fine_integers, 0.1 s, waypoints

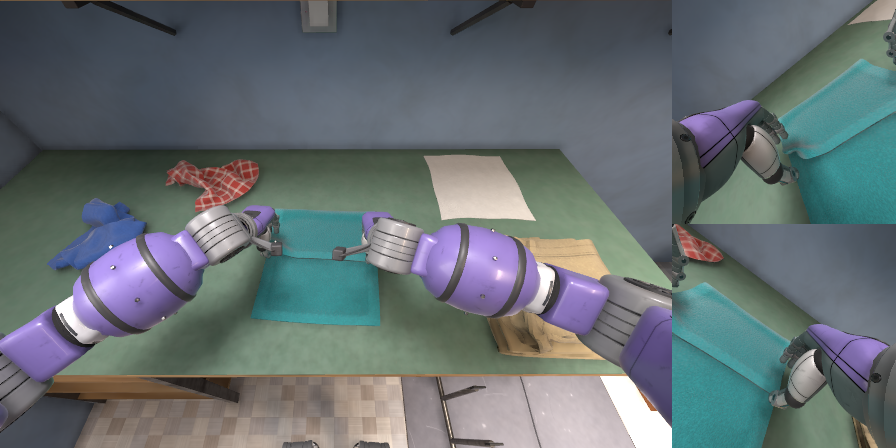R 458 -75 70, 8 0 -100, 100 -4 8, 48, tips 15 15 124, 21 78 125, 4 79 126, -13 79 122. L 474 151 70, 8 0 -100, -99 8 -8, 49, tips 15 -15 124, 21 -79 125, 4 -79 125, -12 -79 122. Base. Head 0 52. Camera 125 0 581, 61 0 -79, 0 -100 0
45812,-7472,6975,22210,21441,815,4819,1523,1534,12433,2141,7844,12547,375,7863,12556,-1294,7853,12201,47380,15072,7012,-20988,22650,-837,4859,1467,-1503,12444,2139,-7871,12534,366,-7853,12548,-1235,-7938,12153,0,0,0,-8,9086

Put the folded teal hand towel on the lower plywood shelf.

45787,-7296,7031,22238,21425,825,5036,1547,1391,12432,2138,7962,12548,379,7971,12551,-1292,7967,12202,47401,15057,7023,-21047,22604,-839,5007,1477,-1394,12444,2136,-7956,12535,371,-7861,12544,-1232,-8031,12154,-13,0,0,186,8892
